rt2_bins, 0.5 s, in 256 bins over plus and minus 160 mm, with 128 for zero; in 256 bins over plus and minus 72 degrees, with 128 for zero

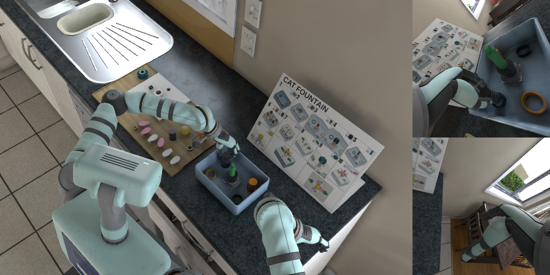R 365 -363 284, 0 0 -100, 64 -77 0, 81, tips 13 -10 103, 18 89 104, 3 90 105. L 549 49 75, 0 -1 -100, -57 82 -1, 23, tips 12 -22 105, 20 -57 105, 5 -57 106. Base. Camera -83 -455 1269, 43 41 -80, 69 -72 0

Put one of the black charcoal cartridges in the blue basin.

0 128 128 128 128 128 128 0 128 128 128 128 128 128 128 128 128 128 129 125 129 127 128 231 128 128 128 128 128 128 128 128 128 128 128 128
